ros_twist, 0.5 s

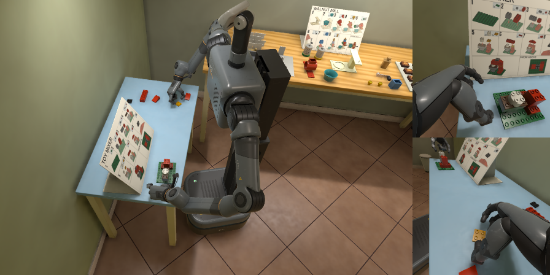R 224 -429 24, -25 32 -91, 88 47 -8, 28, tips 18 16 108, 27 77 109, 6 43 75, -13 40 67. L 401 184 65, -16 -62 -76, -99 12 12, 45, tips 17 -4 122, 27 -88 123, 6 -44 75, -13 -40 67. Base. Camera 399 868 1328, -18 -59 -79, -98 20 7

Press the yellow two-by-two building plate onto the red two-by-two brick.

right_twist: {linear: {x: -0.001, y: -0.004, z: -0.039}, angular: {x: -0.01, y: 0.01, z: 0.02}}
right_gripper: {position: 0.021}
right_thumb: {thumb_x: 0.000, thumb_y: 0.010, thumb_z: 0.000}
right_index: {index_x: 0.000, index_y: -0.010, index_z: 0.000}
right_middle: {middle_x: 0.000, middle_y: 0.000, middle_z: 0.000}
right_ring: {ring_x: 0.000, ring_y: 0.000, ring_z: 0.000}
left_twist: {linear: {x: 0.000, y: 0.000, z: 0.000}, angular: {x: 0.00, y: 0.00, z: 0.00}}
left_gripper: {position: 0.045}
left_thumb: {thumb_x: 0.000, thumb_y: 0.000, thumb_z: 0.000}
left_index: {index_x: 0.000, index_y: 0.000, index_z: 0.000}
left_middle: {middle_x: 0.000, middle_y: 0.000, middle_z: 0.000}
left_ring: {ring_x: 0.000, ring_y: 0.000, ring_z: 0.000}
cmd_vel: {linear: {x: 0.000, y: 0.000}, angular: {z: 0.000}}
